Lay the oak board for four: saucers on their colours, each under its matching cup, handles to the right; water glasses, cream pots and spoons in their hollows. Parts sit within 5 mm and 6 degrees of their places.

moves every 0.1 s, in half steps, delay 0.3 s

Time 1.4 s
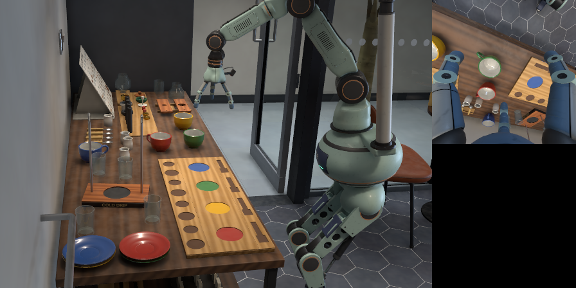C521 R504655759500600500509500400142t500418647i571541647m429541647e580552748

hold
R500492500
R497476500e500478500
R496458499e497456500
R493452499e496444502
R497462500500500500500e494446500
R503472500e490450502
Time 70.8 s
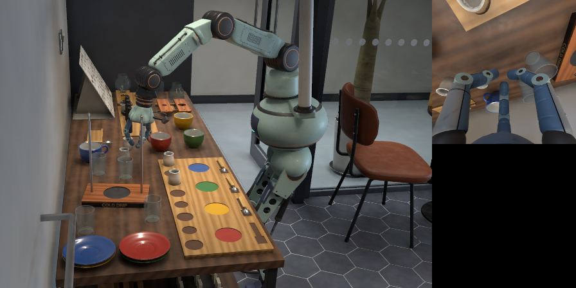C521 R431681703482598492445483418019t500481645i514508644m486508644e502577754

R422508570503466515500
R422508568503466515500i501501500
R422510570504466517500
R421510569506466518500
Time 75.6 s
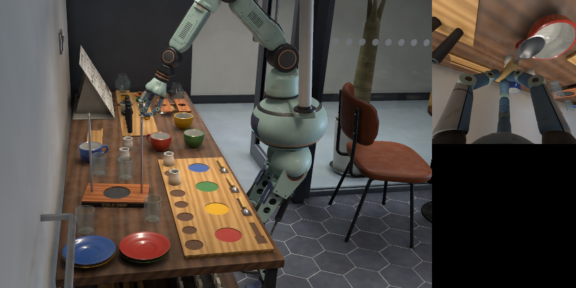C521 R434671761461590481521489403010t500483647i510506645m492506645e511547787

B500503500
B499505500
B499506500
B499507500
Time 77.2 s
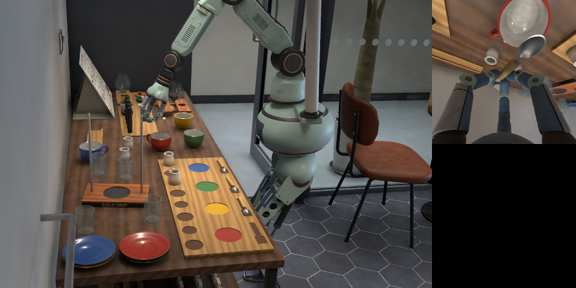C521 R439671742461590481521489403010t500483647i510506645m492506645e515547768

B496527501
B496528501
B495530500
B495531500
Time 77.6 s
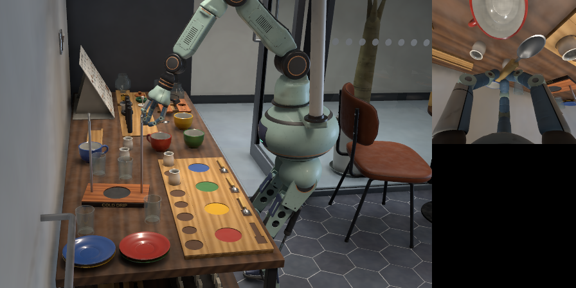C521 R442671730461590481521489403010t500483647i510506645m492506645e518547756

B495533500
B495533500
B495534500
B495535501
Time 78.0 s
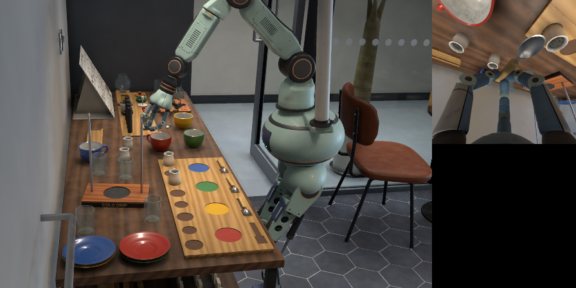C521 R445671717461590481521489403010t500483647i510506645m492506645e521547743

B495536501
B494537500
B494537500
B494538501
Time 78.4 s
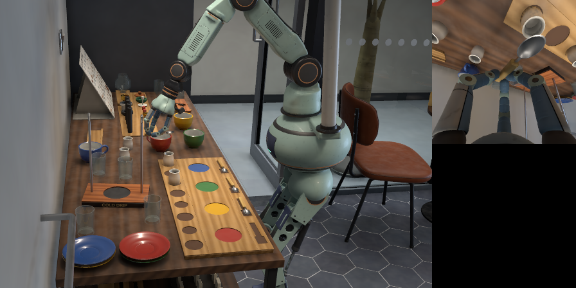C521 R449671701461590481521489403010t500483647i510506645m492506645e525547727

B494539501
B494539500
B494539500
B494540500
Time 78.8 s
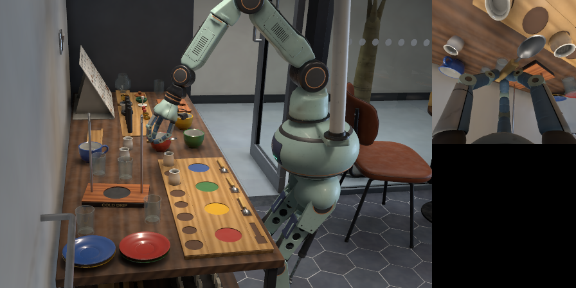C521 R453671684461590481522489403010t500483647i510506645m492506645e529547711

B494540501
B494540501
B494540500
B494540500
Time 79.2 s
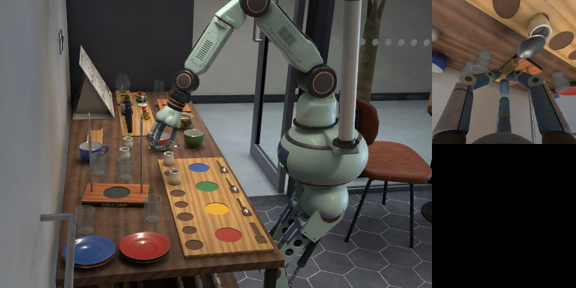C521 R457671667461590481522489403010t500483647i510506645m492506645e533547693

B494540501
B494541501
B494540500
B494539500
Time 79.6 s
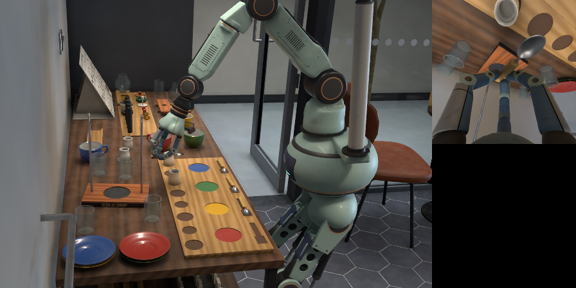C521 R461671649461590481522489403010t500483647i510506645m492506645e538547676

B494539500
B494539501
B494538501
B494538500
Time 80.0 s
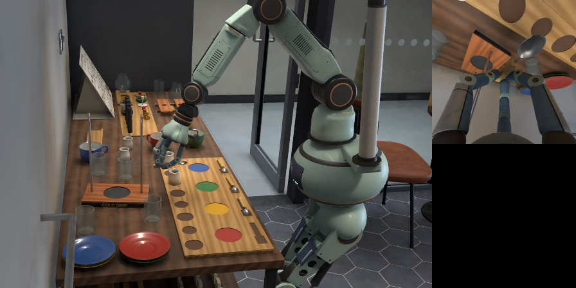C521 R466671632461590481522489403010t500483647i510506645m492506645e542547658

B494537500
B494536500
B495536501
B495535501
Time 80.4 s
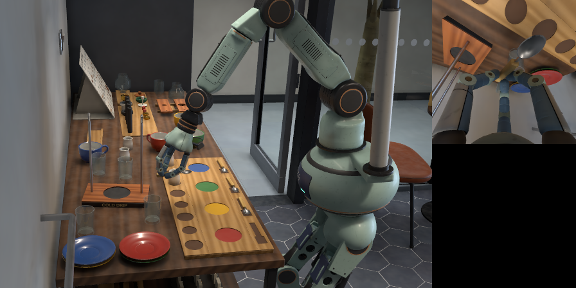C521 R470671615461590481522489403010t500483647i510506645m492506645e546547642

B495534500
B495533500
B495532500
B495531500
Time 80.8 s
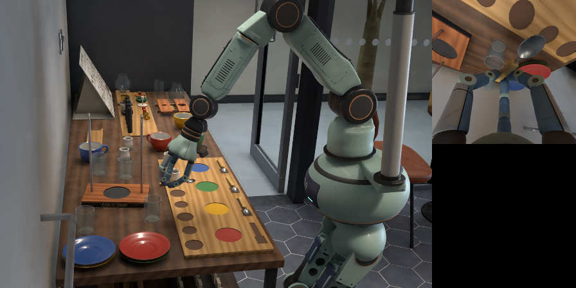C521 R474671600461590481522489403010t500483647i510506645m492506645e550547626

B495529500
B496528501
B496527501
B496526500
